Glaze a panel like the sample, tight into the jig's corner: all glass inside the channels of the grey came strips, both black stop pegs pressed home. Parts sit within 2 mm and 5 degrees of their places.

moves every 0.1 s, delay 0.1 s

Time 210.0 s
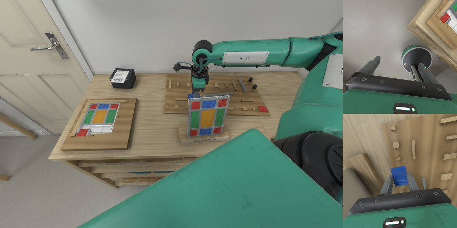C551 R523613367500600500501500600039e616547342 L372572258501600499588500547110e348545173 E472552

R445499491
R446499489
R446499488501499501500
R446499487e444494521
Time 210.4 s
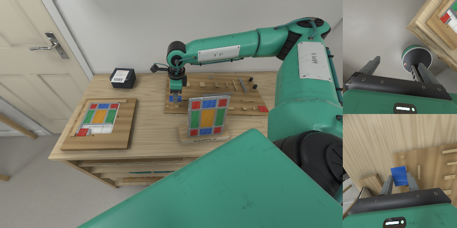C551 R500613363500600500501500600039e595542355 L372571257501600499588500547110e348545173 E472552

R446499487e444493517
R447499485e444494513
R447499484500499500500
R447498483
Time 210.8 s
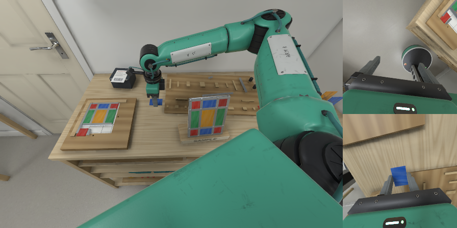C551 R477613357500600501500499600039e572539362 L372571257501600499588500547110e348545173 E472552

R448499482
R449499481
R450499479500499501500
R451500476e448500495
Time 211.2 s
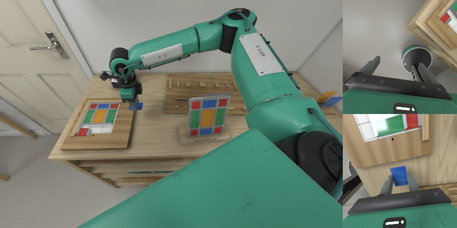C551 R455612349501600500499500600039e548540364 L372571257501600499588500547110e348545173 E472552

R452499474e449499492
R453500473e448502489
R454504472e450507487
R456512474e452510485
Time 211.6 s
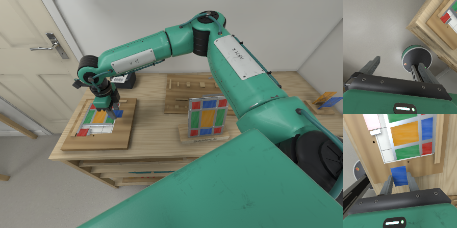C551 R434614339501600500498500600039e526540361 L372572257501600499588500547110e349545173 E472552

R459519476500499501500
R467522480
R475522484
R484516490
